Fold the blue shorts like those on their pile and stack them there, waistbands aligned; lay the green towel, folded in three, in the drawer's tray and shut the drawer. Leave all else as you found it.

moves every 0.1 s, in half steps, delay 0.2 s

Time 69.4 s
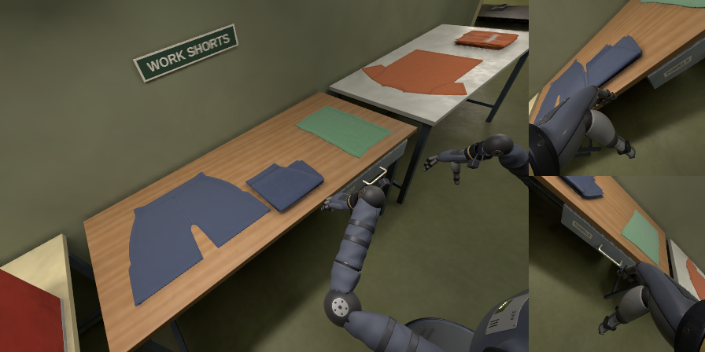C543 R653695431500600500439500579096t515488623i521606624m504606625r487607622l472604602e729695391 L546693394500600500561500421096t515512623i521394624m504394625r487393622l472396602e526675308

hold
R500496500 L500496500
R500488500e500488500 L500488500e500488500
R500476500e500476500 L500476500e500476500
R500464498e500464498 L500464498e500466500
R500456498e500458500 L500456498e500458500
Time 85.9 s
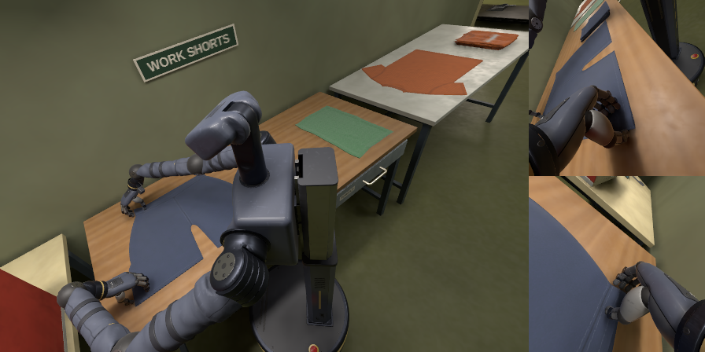C543 R310713442500600501415500447045t515517624i521576626m504577625r488578622l472580609e407657449 L350713339499600499432498427045t515483624i521423625m504424625r488423622l472420609e397660284

R504510504t500505500i500495500m500495500r500495500l500496500 L504508500498500502500t500495500i500504500m500505500r500505500l500504500
R504510504t500505500i500495500m500495500r500495500l500496500 L502508500t500496500i500504500m500504500r500505500l500504500
R504510504i500494500m500495500r500495500l500496500 L502508500t500496500i500504500m500504500r500505500l500504500
R504512504t500504500i500495500m500495500r500495500l500496500 L502510500t500496500m500504501r500505500l500504500
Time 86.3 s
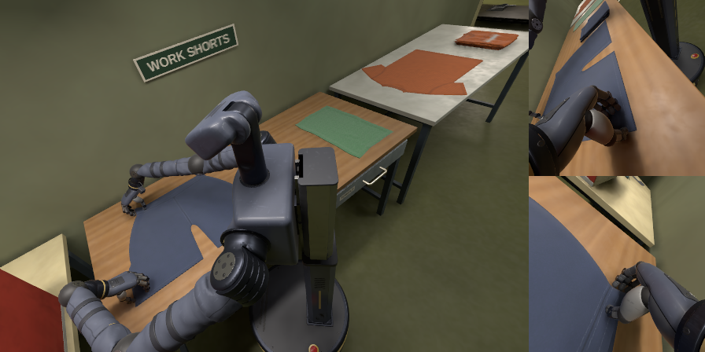C543 R311713442500600500415500448036t515520624i521571626m504572625r488572622l472575609e407658450 L351713340498600499432498427035t515478624i521427625m504428625r488428622l472425609e397660283

R504510504t500504500i500494500m500495500r500495500l500495500 L502510500t500496500i500503501m500504501r500505500l500505500
R504510504t500504500i500494500m500495500r500495500l500495500 L502510500t499495500i500503501m500504501r500505500l500505500
R504512504t500504500i500494500m500495500r500494500l500495500 L502510500t499495500i500504500m500505500r500505500l500505500
R504512506t500505500i500493500m500495500r500494500l500494500 L502510498t500495500i500505500m500506500r500505500l500506500
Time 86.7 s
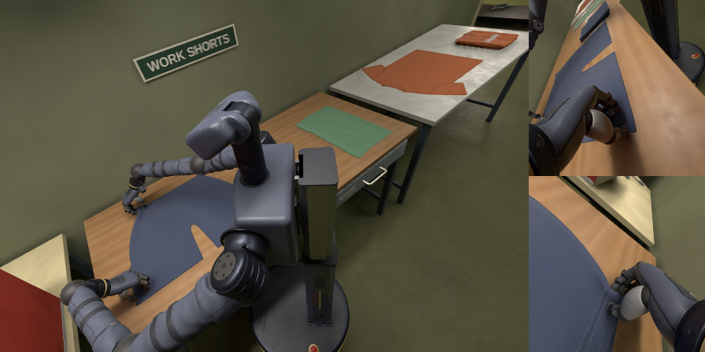C543 R311713443500600501415500447026t515523624i521564626m504565625r488566622l472569609e408659451 L352713341498600499432498427026t516474625i521432625m504432625r488435622l472431609e397660283

R504512506i500493499m500495500r500494500l500494500 L502508498t500495500i501505500m500506500r500505500l500506500
R504512504t500505500i500493499m500495500r500494500l500494500 L502508500t500495500i501504500m500505500r500505500l500506500
R504512504t499505500i500493500m500495500r500494500l501494500 L502510500t500495500i500505500m500506500r500505500l500506500
R504512504t499505500m500495500r500494500l501494500 L502510500t500494500i500505500m500506500r500505500l500506500
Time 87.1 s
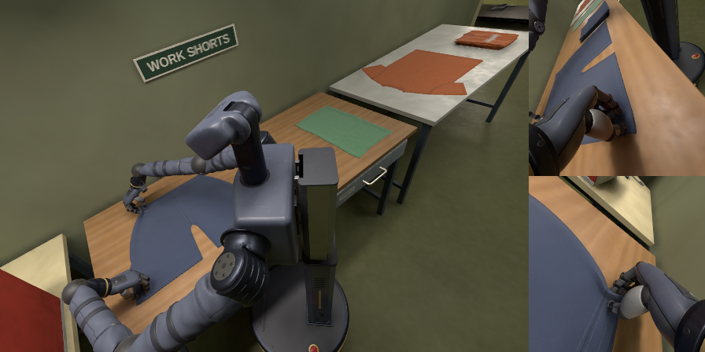C543 R312713444500600500415500448015t516528624i521556626m504559625r488558622l472562610e409660453 L353713341498600499432498427015t515468625i521437625m504438626r488441622l472438610e397661283

R504512504t499505500i500493498m500495500r500494500l500494500 L502510500t500493500i500505500m500506500r500506500l501506500
R504512506t499506500i500493498m500495500r500494500l500494500 L502510500t501492499i500506499m500506499r500506500l501506500
R504512506t499507500m500494500l500494500 L502510498t501491499i500506499m500506499r500506500l500506500
Rt499502499i499498499m500494499 Lt501491499i500506500m500506500
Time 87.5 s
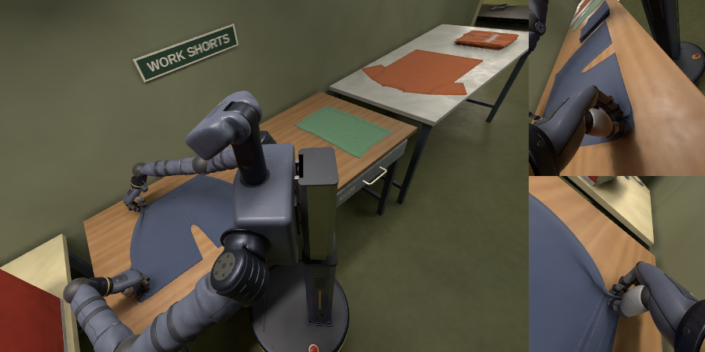C543 R313713444500600500415500447005t516531625i521550626m504553626r488550622l472554610e410661454 L353712342498600499432497427005t514463625i521442626m504444626r488448622l472446610e398661282

R502514504t501519494i498488496m500494497 Lm500505500
Rt503535485i497480491m501490494 Li500506499
Rt506547474i496474486m501487492 L498510496t501495499i500507498m501501499
Rm501488493 Lt502483493i499511496m501506497
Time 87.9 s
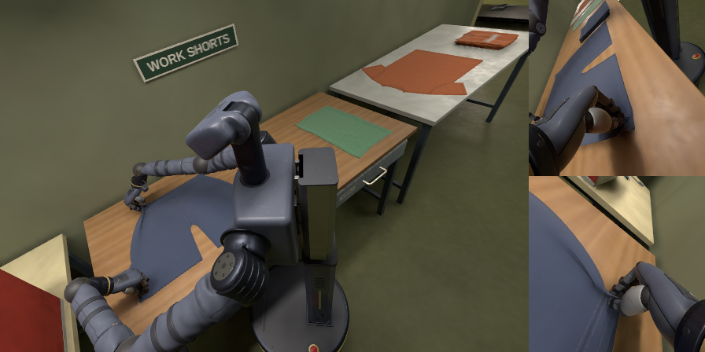C543 R313713444500600500415500447002t516532625i521550625m504550626r488547622l472549610e410662454 L354712342497600499432497427000t514457625i521446626m503449626r488453622l472451610e398661282

Lt504466483i498519491m501512494
Lt507455473i497526487m502516492
Lm503514493
Lt508462476
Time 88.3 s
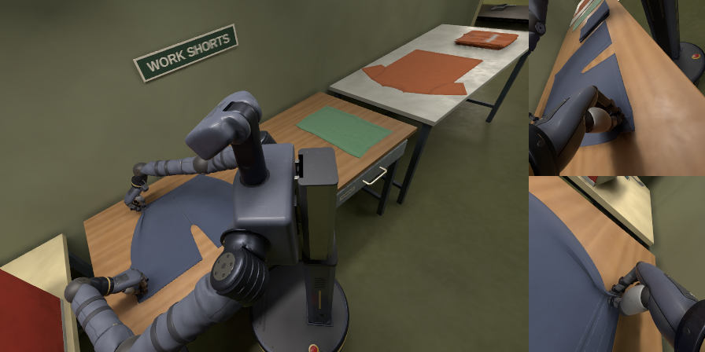C543 R313713444500600500415500448000t516534625i522550625m507550626r488547622l472549610e411662454 L354713342497600499432497427000t513451623i521449626m502451625r488453622l472451610e398661282

hold
Li496525487m503514493
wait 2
Lm503513492
hold
Lt508465477
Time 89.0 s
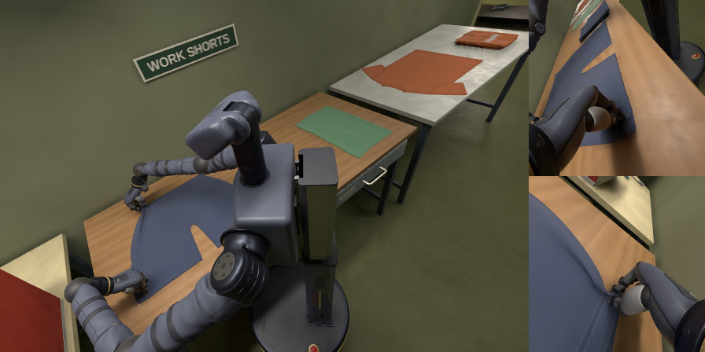C543 R313713444500600500415500448000t516534625i522550625m507550626r488547622l472549610e411662454 L354713342497600499432497427000t513446622i522450626m503452626r488453622l472451610e398661282

hold
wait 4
R502506502 L498502498
R502496504 L500492498
R504484504 L502480500
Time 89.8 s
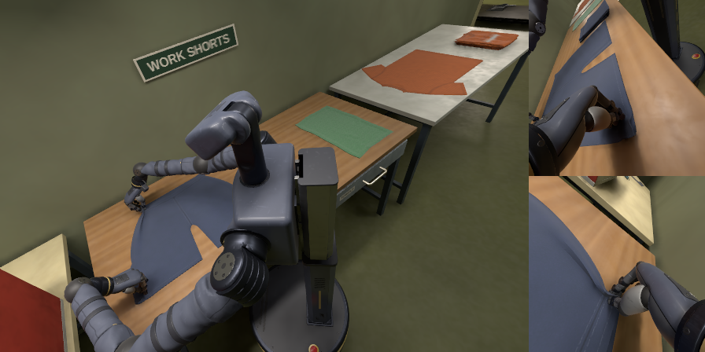C543 R313713444500600500415500448000t516535625i522550625m507550626r488547622l472549610e411662454 L354713342497600499432497427000t513445622i522450626m503453625r488453622l472451610e398661282

R504472504 L504468502
R508460504m498486492 L506460504
R508456508 L506458506
R506472506 L504472504
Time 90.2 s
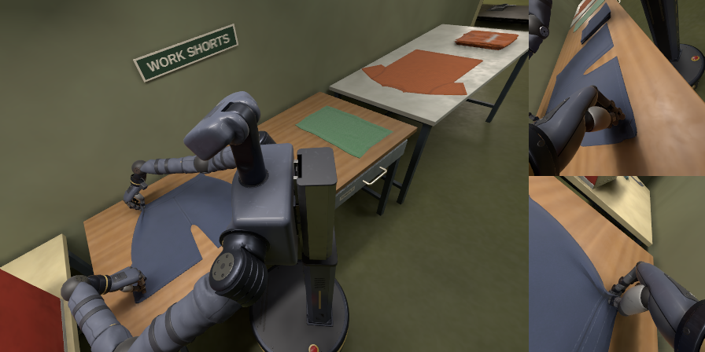C543 R314709445500600500415500448000t516535625i522550625m507551626r488547622l472549610e412662456 L354708342498600498432497427000t513445622i522450626m503453625r488453622l472451610e398660281

Lt501511502i499500500m501497500r500496500l501496500
R500500498t506545475 Lt501512502i500499500
Lt500511501m501497500
Lt500504500i500503499m500499500
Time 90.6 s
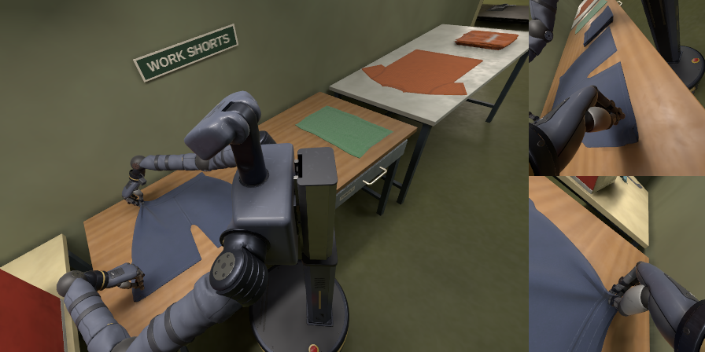C543 R315704446500600500415500448000t516535625i522549625m504550626r488547622l472549610e412661459 L355703343498600498432497427000t514448622i522448626m503452625r488451622l473449610e397658280

L502500500t499502500i500504499m500499500
Lt499504501i500502500
Lt498505501i500501500m500498501
L498500500t498509501i501498501m499495502r500497500l499497500
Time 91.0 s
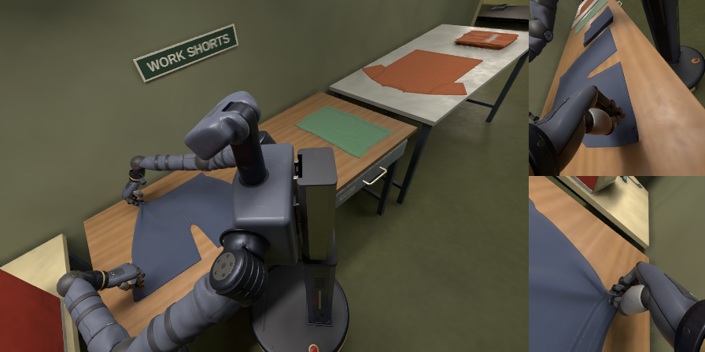C543 R315704446500600500415500448000t516535625i522550626m504550626r488547622l472549610e412661459 L355703343498600498432497427000t514449620i524449626m503452625r488449622l473447610e397658280

L496500498502502498500t497522503i502484503m498484503r499487501l498489502
L492500498t497538502i502470503m497468503r500476501l498478502
L490500495502502498500t499536501i500469501m500470500r500475500l500475500
L490502495502502498500r501484499
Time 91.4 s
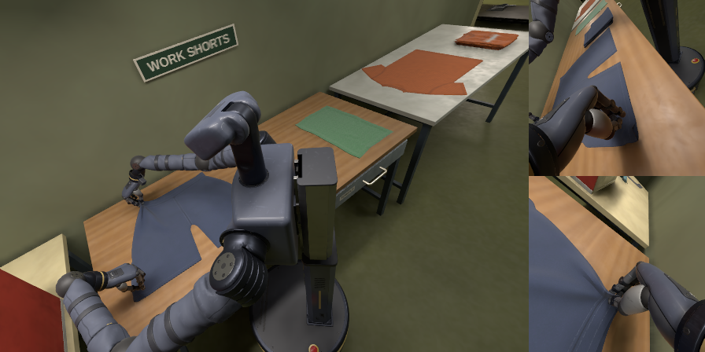C543 R315704446500600500415500448000t516535625i522550626m504550626r488547622l472549610e412661459 L354703343499600499431498428007t512463622i525442628m502442627r487441623l471439611e397658281

L490502493502502498500t501509500i498489498m502491498r500489499l502489498
L490502495502502498500t501502501i498491498r500493499l501493498
L490502495502504498500t501500501i498493498
L492504496502504496500t501499501i499499498m501500500
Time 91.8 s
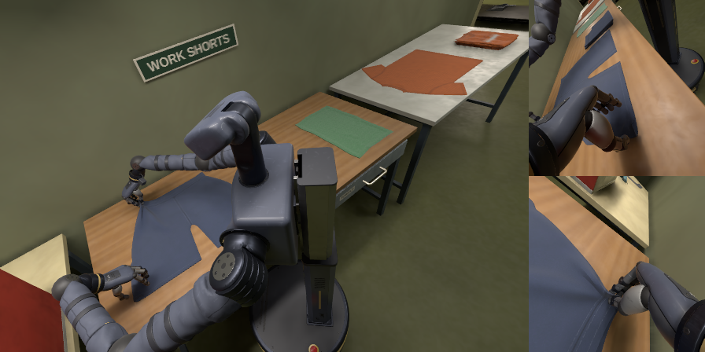C543 R315704446500600500415500448000t516535625i522550626m504550626r488547622l472549610e412661459 L352704341500600501430500429060t513492623i523417629m503416626r487418622l472416610e396658282

L494504496502502496500t501499500
L494504498502502498500
L496504500502502498500t502499501i499501499
L498506500
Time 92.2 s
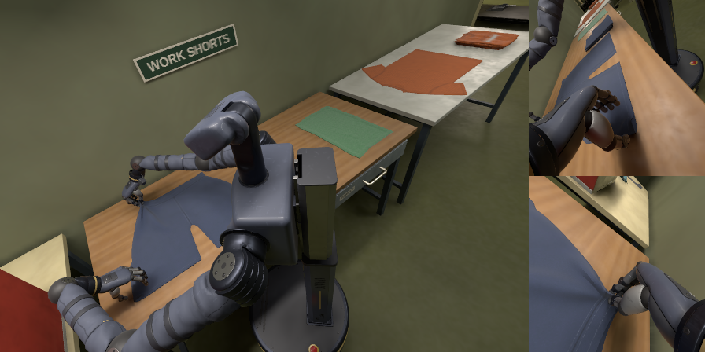C543 R315704446500600500415500448000t516535625i522550626m504550626r488547622l472549610e412661459 L351704341502600502429503430061t514491624i522415626m504415626r487415621l472413609e395658284

L500510500
L500512500
L500512500
L498512500
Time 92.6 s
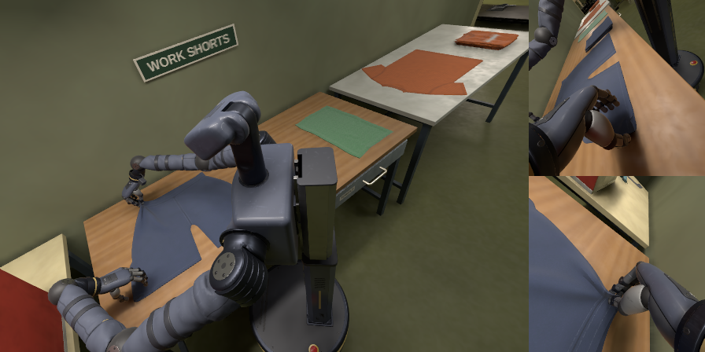C543 R315704446500600500415500448000t516535625i522550626m504550626r488547622l472549610e412661459 L350706341503600503428505431060t515491625i521416626m504415626r487415621l472413609e395658286

L498514500
L500514500
L500514500
L500512500
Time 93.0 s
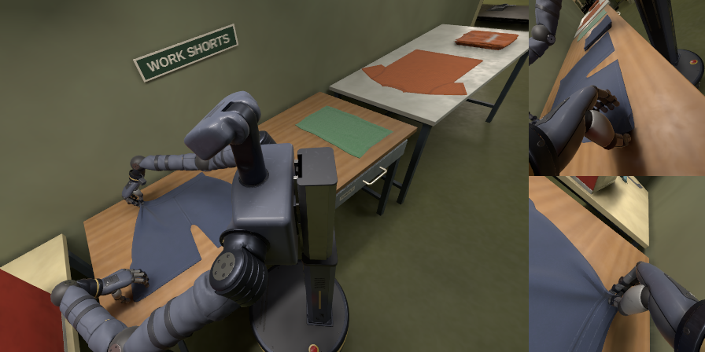C543 R315704446500600500415500448000t516535625i522550626m504550626r488547622l472549610e412661459 L350709341503600503428504431060t515490625i521416626m504415626r487415621l472413609e395659287

L500510500
L500508500
hold
hold
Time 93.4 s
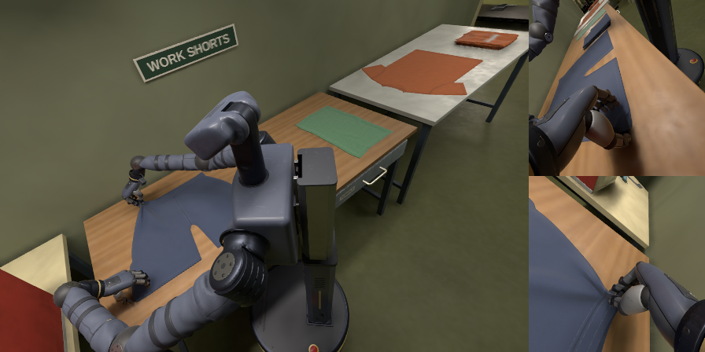C543 R315704446500600500415500448000t516535625i522550626m504550626r488547622l472549610e412661459 L350711341503600503428504431060t515490625i521416626m504415626r487415621l472413609e395660287

hold
L502502500
L502504500
L500506500
L500508500
L500508500
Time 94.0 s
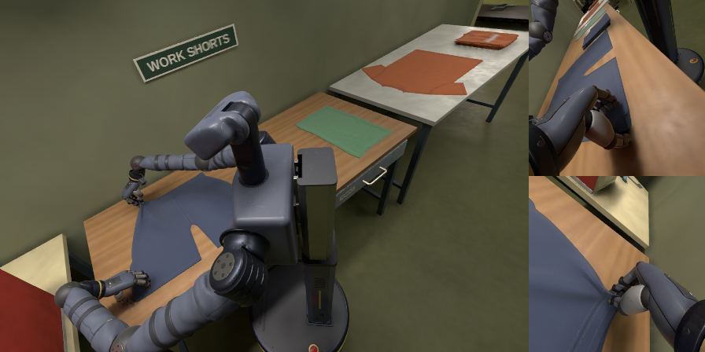C543 R315704446500600500415500448000t516535625i522550626m504550626r488547622l472549610e412661459 L350712341503600503428504431060t515490625i521416626m504415626r487415621l472413609e395660287

L502510500
hold
L500508498t499500500
hold
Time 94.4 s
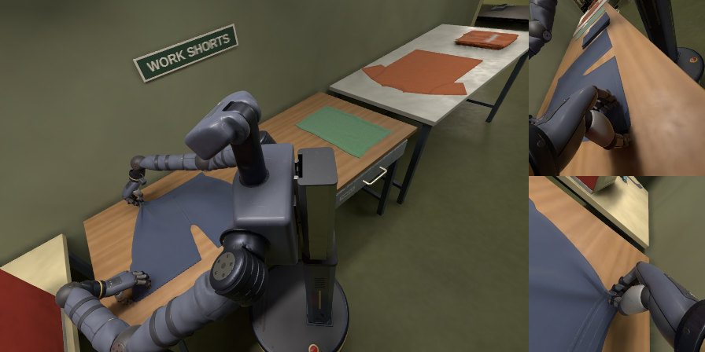C543 R315704446500600500415500448000t516535625i522550626m504550626r488547622l472549610e412661459 L350713341503600503428504431060t515491625i521416626m504416626r487415621l472413609e396661288

Lt499499500
R498500500
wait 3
L500508500t500495500i500504500m500505500r500505500l500506500
L500508502
L500508504i500505500m500505500r500505500l500506500
L500508506502502496500i500505500m500505500r500505500l500506500
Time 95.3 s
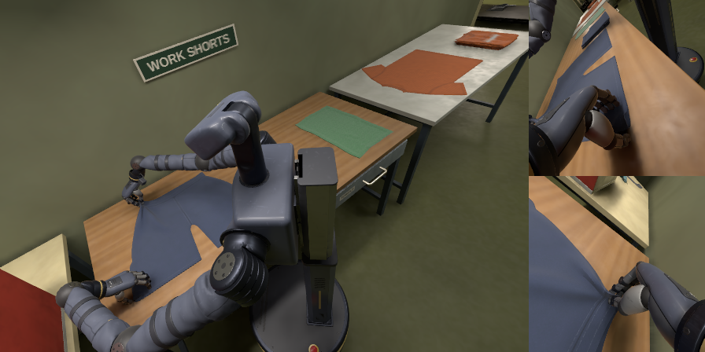C543 R315704446500600500415500448000t516535625i522550626m504550626r488547622l472549610e412661459 L350713341502600503428504431059t515491624i521417626m504416626r487416621l472415609e396661287

L500506506t499495500i500505500m500506500r500505500l500506500
L500508506502500498500t499495500i500506500m500506500r500505500l500506500
L500508506t499495500i500506500m500506500r500505500l500506500
L500506506502500498500t498494500i500506500m500506500r500505500l500506500
